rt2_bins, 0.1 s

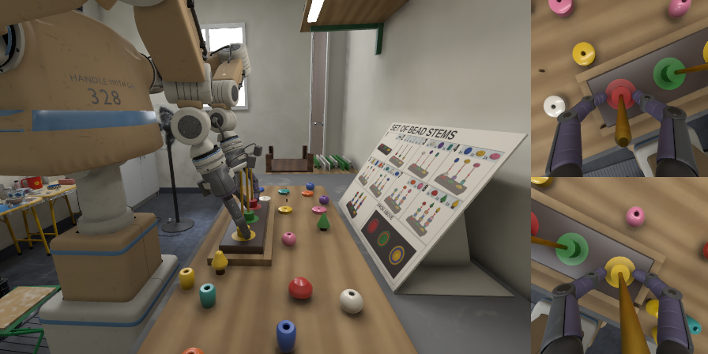R 380 -94 62, 33 14 -93, 40 -91 1, 37, tips 0 -27 146, 0 27 146. L 381 79 63, 33 -13 -94, -36 -93 0, 37, tips 0 27 146, 0 -26 146. Base. Camera 465 -577 300, -6 97 -25, 100 6 -2

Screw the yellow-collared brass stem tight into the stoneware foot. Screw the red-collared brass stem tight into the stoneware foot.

0 128 128 128 128 128 169 197 128 127 128 128 129 128 128 127 128 128 127 169 202 128 128 128 128 128 128 128 128 128
